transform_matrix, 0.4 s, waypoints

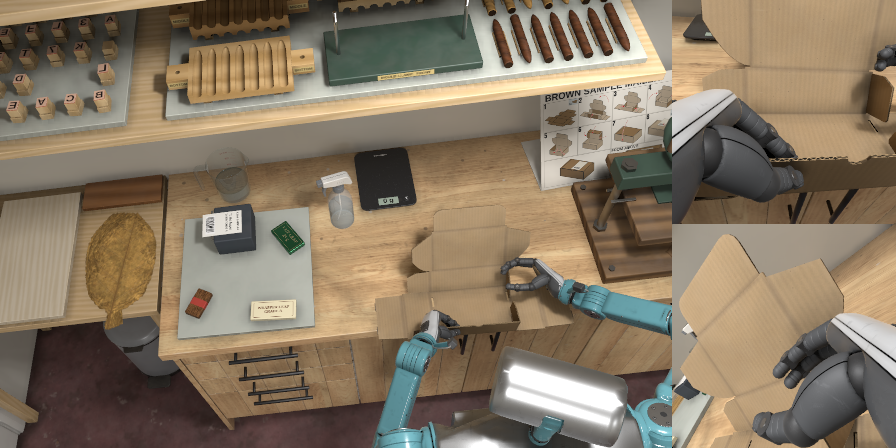R 528 -100 111, 0 99 -10, 99 -1 -14, 38, tips 15 20 124, 21 73 125, 4 73 125. L 425 53 56, 6 -71 -70, -98 -18 9, 0, tips 14 -40 124, 20 -51 125, 5 -55 125. Base. Camera -240 290 1676, 54 2 -84, -8 -99 -8
right matrix: 0.137 0.991 -0.003 0.528 0.103 -0.011 0.995 -0.100 0.985 -0.136 -0.104 0.111; gripper: 0.038; thumb: 0.015 0.020 0.124; index: 0.021 0.073 0.125; middle: 0.004 0.073 0.125
left matrix: 0.187 -0.980 0.065 0.425 -0.685 -0.177 -0.707 0.053 0.705 0.087 -0.704 0.056; gripper: 0.000; thumb: 0.014 -0.040 0.124; index: 0.020 -0.051 0.125; middle: 0.005 -0.055 0.125
base: 0.000 0.000 0.000

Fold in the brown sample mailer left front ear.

right matrix: 0.139 0.990 0.004 0.525 0.101 -0.019 0.995 -0.102 0.985 -0.137 -0.103 0.094; thumb: 0.015 0.021 0.124; index: 0.021 0.072 0.125
left matrix: 0.174 -0.982 0.068 0.425 -0.684 -0.170 -0.709 0.053 0.708 0.077 -0.702 0.056; thumb: 0.021 -0.068 0.111; index: 0.019 -0.032 0.116; middle: 0.005 -0.045 0.119
